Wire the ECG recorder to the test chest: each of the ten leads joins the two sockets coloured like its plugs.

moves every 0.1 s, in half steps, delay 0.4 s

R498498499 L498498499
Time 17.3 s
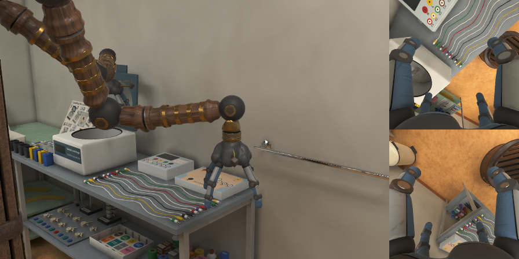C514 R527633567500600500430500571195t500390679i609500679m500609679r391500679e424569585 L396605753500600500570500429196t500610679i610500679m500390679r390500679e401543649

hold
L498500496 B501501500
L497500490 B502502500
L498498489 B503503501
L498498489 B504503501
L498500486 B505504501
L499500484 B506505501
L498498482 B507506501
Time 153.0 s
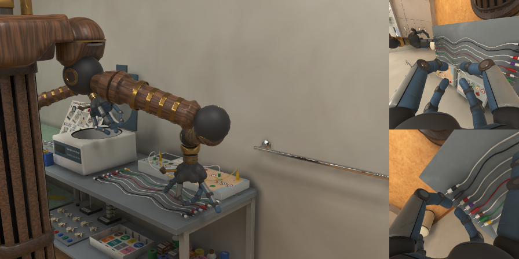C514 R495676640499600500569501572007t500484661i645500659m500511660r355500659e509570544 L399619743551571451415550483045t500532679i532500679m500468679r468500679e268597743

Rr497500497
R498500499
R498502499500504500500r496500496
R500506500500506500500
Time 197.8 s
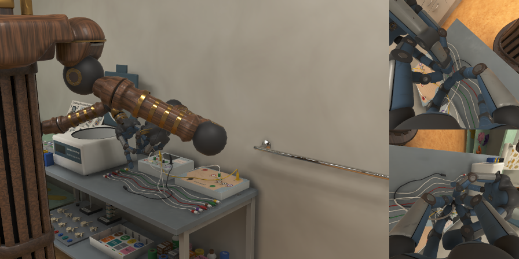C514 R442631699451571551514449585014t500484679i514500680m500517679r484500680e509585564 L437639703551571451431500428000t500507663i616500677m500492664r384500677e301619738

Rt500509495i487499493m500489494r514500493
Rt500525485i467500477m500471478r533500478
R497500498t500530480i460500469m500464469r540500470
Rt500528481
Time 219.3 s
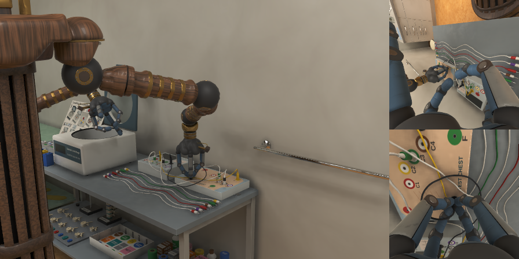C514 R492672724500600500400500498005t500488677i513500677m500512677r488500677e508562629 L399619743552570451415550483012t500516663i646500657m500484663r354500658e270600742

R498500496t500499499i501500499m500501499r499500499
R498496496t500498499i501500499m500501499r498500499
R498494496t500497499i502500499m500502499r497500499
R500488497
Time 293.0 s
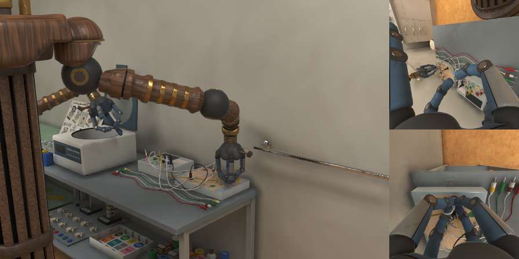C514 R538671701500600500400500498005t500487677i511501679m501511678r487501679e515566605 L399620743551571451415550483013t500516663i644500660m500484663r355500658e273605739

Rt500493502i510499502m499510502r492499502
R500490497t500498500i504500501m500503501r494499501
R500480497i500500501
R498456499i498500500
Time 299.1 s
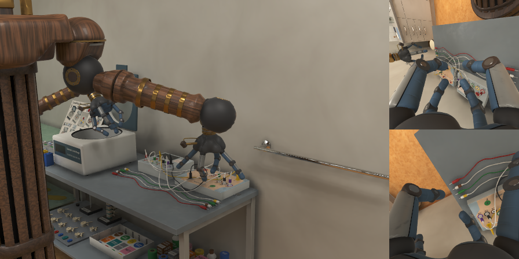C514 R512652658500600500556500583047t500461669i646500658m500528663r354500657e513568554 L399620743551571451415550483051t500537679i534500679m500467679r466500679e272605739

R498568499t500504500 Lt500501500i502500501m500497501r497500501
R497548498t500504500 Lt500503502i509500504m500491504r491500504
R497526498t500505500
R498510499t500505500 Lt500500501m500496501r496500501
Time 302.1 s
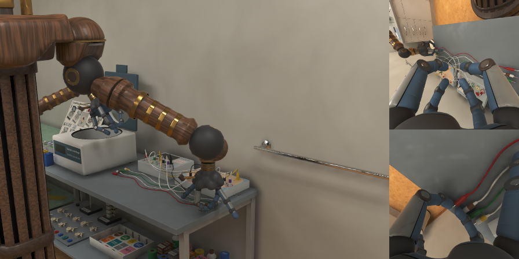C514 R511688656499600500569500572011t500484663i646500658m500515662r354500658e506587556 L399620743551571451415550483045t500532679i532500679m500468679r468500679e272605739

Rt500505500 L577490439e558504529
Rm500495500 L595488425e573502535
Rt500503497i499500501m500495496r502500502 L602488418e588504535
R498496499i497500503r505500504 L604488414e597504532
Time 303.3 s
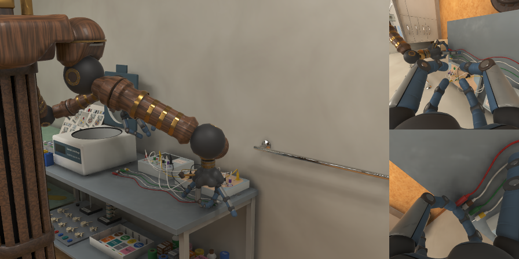C514 R511682656499600500569500572000t500493663i640500663m500508663r364500665e507583554 L449615705550571451414549484045t500532679i532500679m500468679r468500679e322604755

R531400466544502545500i496500502m500487490r501500501 L607488414e622478476
R531404466545500547500t500509493i499500501m500487489 L606492416e618476468
R527416472542500542500t500509492m500486488r499500499 L601504419e609482459
R522432479533500533500t500510492i501500500m500485488 L593518424e597488453
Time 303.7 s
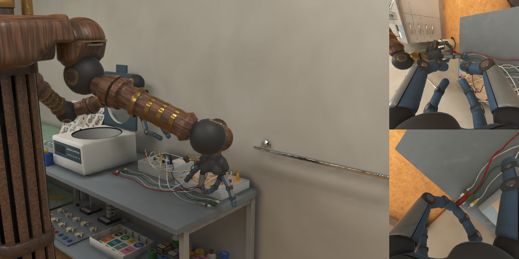C514 R514663652483597516569501572000t500493663i630500669m500508664r372500670e503579538 L472612686550571451414549484045t500532679i532500679m500468679r468500679e349599754

R511458488521500522500t500510491m500484487 L580536432e577500449
R503478495511500512500m500484486 L566548441e558510448
Rt500511490i499500500m500483485r500500501 L552556451e543516452
L544558458e536516457
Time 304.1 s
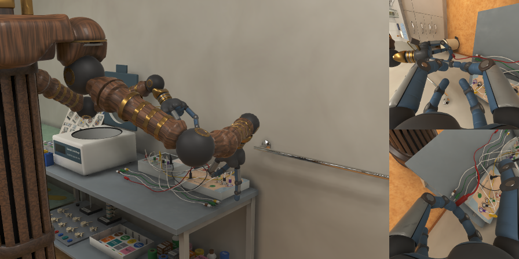C514 R520643646455578543569500572000t500493663i628500671m500508663r372500671e495584528 L496613668550571451414549484045t500532679i532500679m500468679r468500679e374594746

R496498499t500512490i498500501m500481484r502500501 L534552465e528514464
L526542474e521510471
Rt500513488i498500501m500480482r502500501 L515526486
Ri497500501r502500501 L505512493
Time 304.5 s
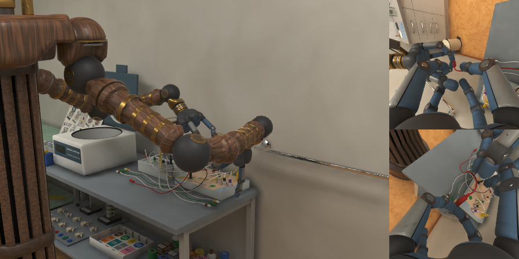C514 R521638646449571549569500572000t500493663i628500671m500508663r371500670e494586528 L510623655550571451415549484045t500532679i532500679m500468679r468500679e385596736

Rt500514488i497500501m500479481 L498502499
Rt500514487i498500501m500478480r503500502
L497498500
Rt500515486i498500502m500477478r503500501
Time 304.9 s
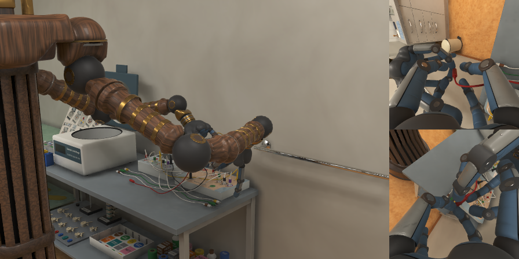C514 R521638645449571549569500572000t500493663i626500672m500508664r373500671e494585528 L516631650551571451415550483045t500532679i532500679m500468679r468500679e388597732

hold
Rt500516485i497500502m500476476r502500501
R494498501
Rt500517484i497500501m500474475r502500502 L494496501
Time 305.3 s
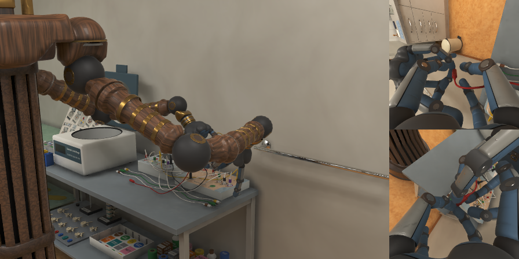C514 R521638646449571549569500572000t500493663i624500673m500508664r376500673e494585528 L516632650551571451415550483045t500532679i532500679m500468679r468500679e388598732

hold
Rt500518483i498500501m500473473r503500501
hold
Ri497500501m500472472r502500501
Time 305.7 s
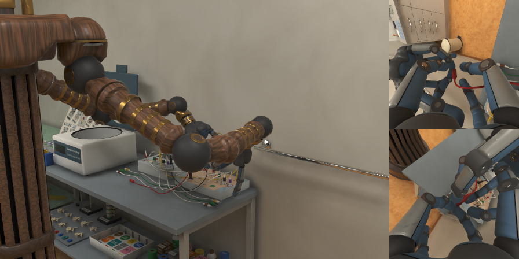C514 R521638646449571549569500572000t500493663i621500675m500508663r379500674e494586528 L516632650551571451415550483045t500532679i532500679m500468679r468500679e388598732

Rr502500501 L497498500t500498500i498500500m500502500r502500500
Lt500495500i495500500m500505500r505500500
Lt500495500
L494498501501498498500t500495500i495500500m500505500r505500500
Lt500495500i495500500m500505500r505500500
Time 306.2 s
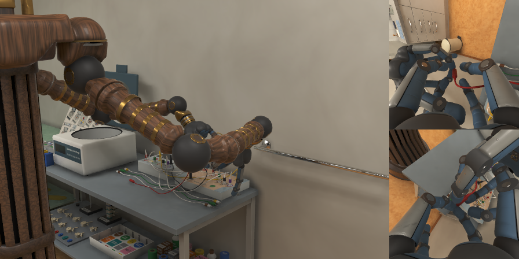C514 R521638646449571549569500572000t500493663i617500676m500508664r382500676e494586528 L516632650551571451415550483045t500532679i532500679m500468679r468500679e388598732

Lt500495500i495500500m500505500r505500500
L497498500t500495500i494500500m500505500r505500500
Lt500495500i494500500m500505500r506500500
Lt500495500i494500500m500505500r506500500
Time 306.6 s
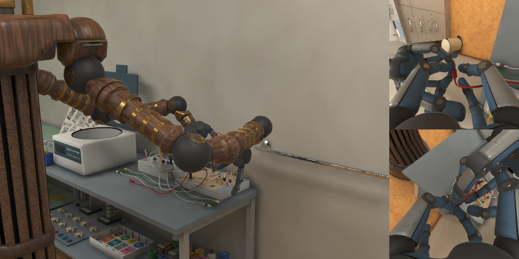C514 R521638646449571549569500572000t500493663i616500676m500508664r384500677e494586528 L516632650552571452415550483034t500526679i527500679m500473679r473500679e387598732

Lt500495500i494500500m500505500r506500500
Lt500495500i494500500m500506500r506500500
Lt500495500i494500500m500506500r506500500
Lt500495499i493500499m500506499r506500499
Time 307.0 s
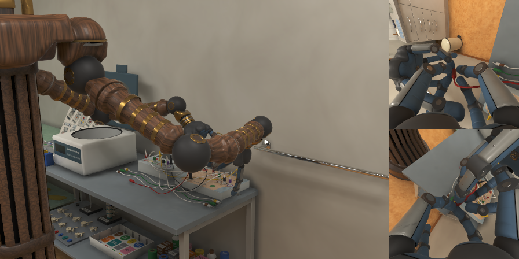C514 R521638646449571549569500572000t500493663i616500676m500508664r384500677e494586528 L516632650552571452415550483021t500520679i520500679m500479679r479500679e387598732

Lt500500499i498500499m500504499r502500499
Lt500486492i479500487m500520488r521500487
Lt500473481i461500469m500538470r539500469
Lt500463470i449500451m500549453r551500451
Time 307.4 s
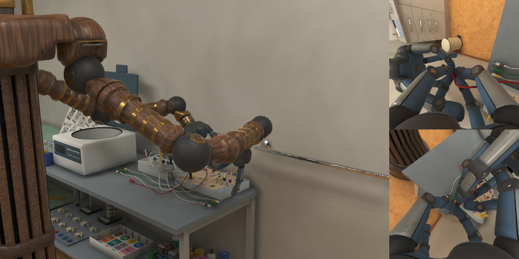C514 R521638646449571549569500572000t500493663i616500676m500508664r384500677e494586528 L516632650552571452415550483011t500515680i515500680m500485680r485500680e387598732

L497498500t500464471r550500452
Li451501453r550500453
hold
hold
Rt500511491m500483486
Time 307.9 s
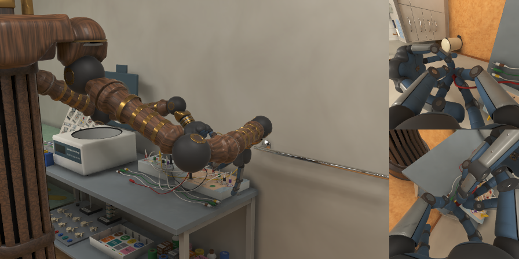C514 R521638646449571549569500572000t500493663i616500676m500508664r384500677e494586528 L516632650552571452415550483006t500512678i512499679m500487678r487500679e387598732

Rt500501499m500498499
Rt500499500m500501500
Rt500498500m500502500
Rt500497500m500503500
Rt500497500m500503500
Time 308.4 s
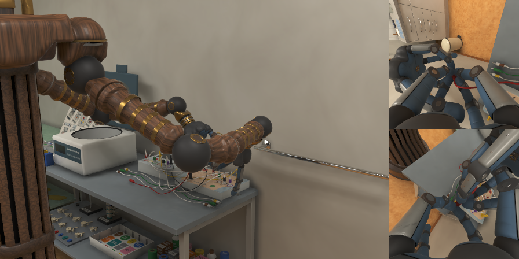C514 R521638646449571549569500572000t500493664i616500676m500508664r384500677e494586528 L516632650552571452415550483006t500512678i512499679m500487678r487500679e387598732

Rt500493500i512500494m500506500r488500494
Ri521500489m500505499r481500489
Rt500496499i517500490r481500488
Ri515500489r484500489
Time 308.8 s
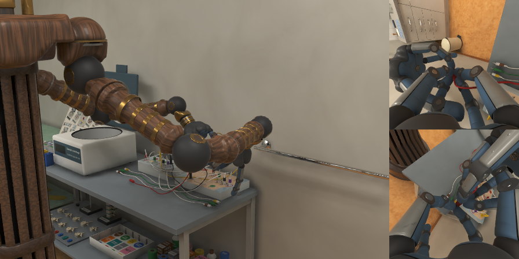C514 R521638646449571549569500572002t500490664i616500676m500511664r384500677e494586528 L516632650552571452415551483006t500512678i512499679m500487678r487500679e387598732

Ri511500491r488500491
Ri508500494
Ri509500493r496500497
R498498499
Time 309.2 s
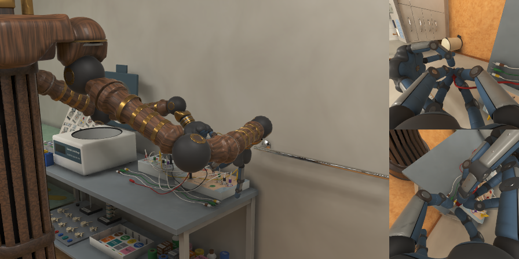C514 R521638646449571549569500572012t500484663i636500665m500516663r362500664e494586528 L516632650552571452415551483006t500512678i512499679m500487678r487500679e387598732

R501500496i510500491r499500499
R506506492i510500490
R513504485i511500489r498500498 L492500504
R519494477i507500493 L484500513
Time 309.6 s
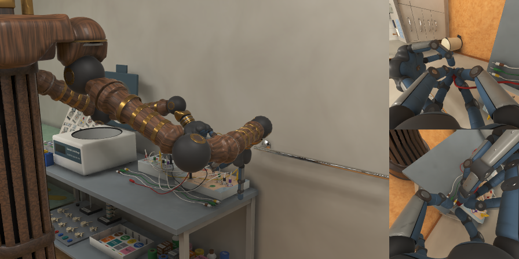C514 R521639645449571548569500572012t500484662i640500663m500516663r355500658e494585528 L516631650552571452415550483006t500512678i512499679m500487678r487500679e387598732

R526482470i504500496 L470498528
R534474465i501500499r497500497 L456498545500496500500
R534472465 L446500562499490504500e449512535
R521474473501498498500i501500499 L444502580499484512500e446506538
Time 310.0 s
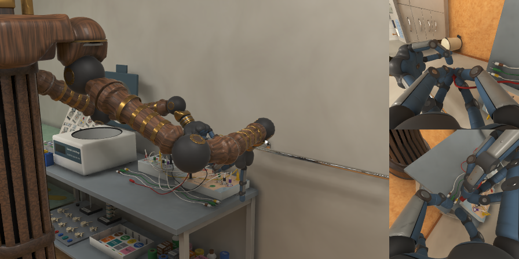C514 R524639642449571549569500572012t500484662i647500657m500516663r356500660e494586527 L515632652552571452415550483006t500512678i512499679m500487678r487500679e386599733

R499476492506492495500i501500499 L442504596500476517500e447502536
R464478516510484490500e498500499 L441504608501468520500e446498535
R430478537516476484500e492512497 L440506617501464523500e449494535
R405474551522470479500e486522500 L438506623502462526500e453490533
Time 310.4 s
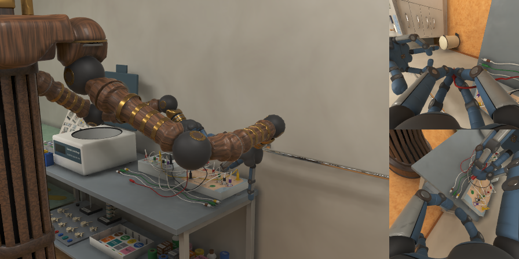C514 R531634635449571549569500573012t500484662i646500658m500516663r356500660e495582525 L504632665553572456415548476006t500512678i512499679m500487678r487500679e374602740

R391470561527464475500e485530504 L439506626500462527500t500466473i451502453m498548454r550501453e457486531
R387468563527462475500e489530512 L440506627500462527500e461482531
R389470561526464477500e496528517 L440508624502462526500e465480529
R396472557525466478500e499526522 L440506624502460526500e468478529
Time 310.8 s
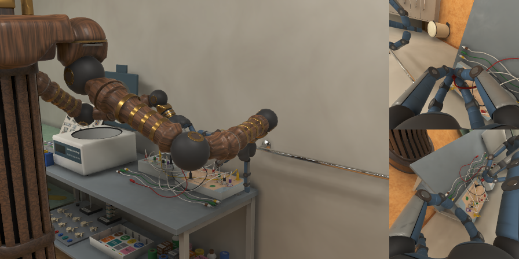C514 R518629642449571549555483582012t500484662i645500659m500516663r356500660e492585524 L491634690551581469418534454006t500512678i512499679m500487678r487500679e360602747

R413476547521472481500e503520524 L441506625500460527500e472476526
R440482533516480487500e503514520 L440506627500460527500e477474526
R465490519509488494500 L440506627502460526500e478472524
R484496506504494498500 L440506627502462526500e483470525
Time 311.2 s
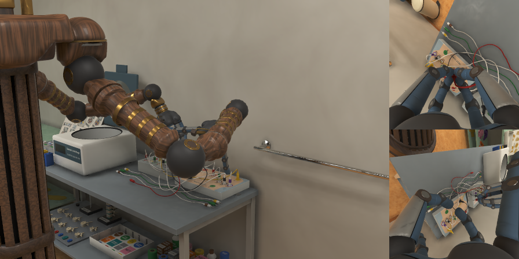C514 R495623655449571548525459587012t500484662i645500659m500516663r356500660e491590526 L478636718542589483430520432006t500512678i512500679m500487678r487500679e350599753

R494498501 L440504627502462526500e488466524
R497498500 L440506627502460526500e492466521
L441506622502462526500e499466519
L442506621502462526500t500465471i451500453m500548454r550500453e505464518
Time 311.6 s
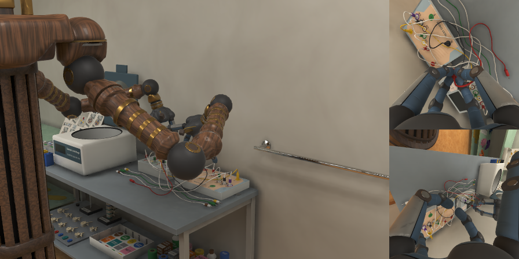C514 R486621660449571548512450586012t500484662i645500659m500516663r356500660e491592529 L465638746528596492450508414006t500512678i512500679m500487678r487500679e344594759

L447510610501466523500e510468514
L457518589502472518500e511478508
L470532564502480514500e513490502
L482546536503488507500e510504497
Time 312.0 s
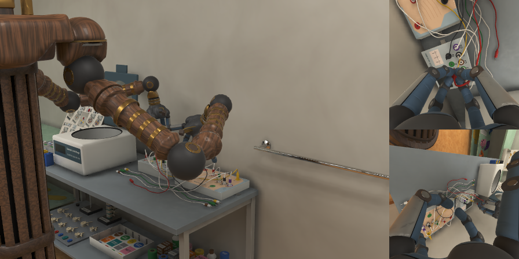C514 R486621660449571549513450586012t500484662i645500659m500516663r356500660e491592529 L452640773511599498476501403005t500512678i512500679m500487678r487500679e341588763

L491556516502494504500
L495554504
L497542500
L498524499
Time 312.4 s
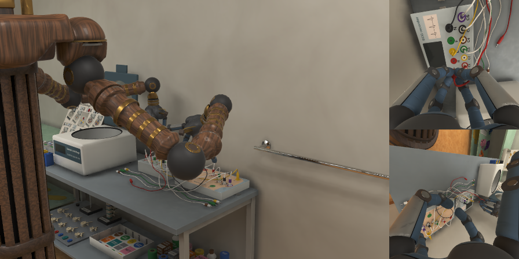C514 R486621660449571549513450586012t500484662i645500659m500516663r356500660e491592529 L445647788501600499491499400005t500512678i512499679m500487678r487500679e342586764

L498510499
hold
hold
hold
